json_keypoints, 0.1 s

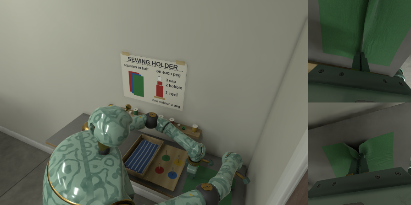R 665 -115 814, 1 -1 -100, -76 -65 0, 7. L 549 15 814, 0 1 -100, -75 -66 -1, 2. Base. Camera 63 -542 1749, 35 77 -53, 91 -41 1
{"right": {"points": [663.9, -114.5, 933.8, 674.7, -106.7, 813.8, 654.5, -124.0, 813.8]}, "left": {"points": [548.6, 14.3, 933.5, 540.8, 7.9, 813.4, 557.4, 22.4, 813.6]}, "base": [0.0, 0.0, 0.000]}

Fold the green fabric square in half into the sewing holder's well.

{"right": {"points": [664.5, -114.6, 942.7, 675.7, -106.7, 822.7, 654.7, -124.7, 822.8]}, "left": {"points": [549.3, 14.7, 943.5, 541.5, 8.9, 823.4, 557.4, 22.8, 823.6]}, "base": [0.1, -0.1, -0.001]}
